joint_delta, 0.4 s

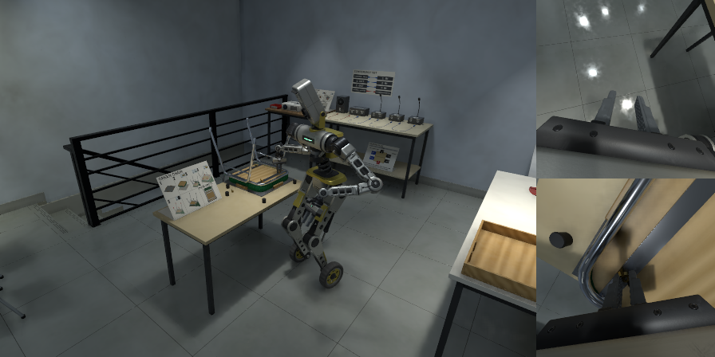R joints -51 3 66 112 -133 88 -124, -28 -501 704, 0 0 -100, 93 -37 0, 13. L joints -22 55 -19 128 -164 56 41, 329 268 720, 52 -7 -85, -14 -99 0, 34. Torso joints 373. Base. Camera 1430 1507 1720, -51 -76 -40, -83 56 0

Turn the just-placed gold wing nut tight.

R597464571500429572858487 L500500500500500500500500 B500500500
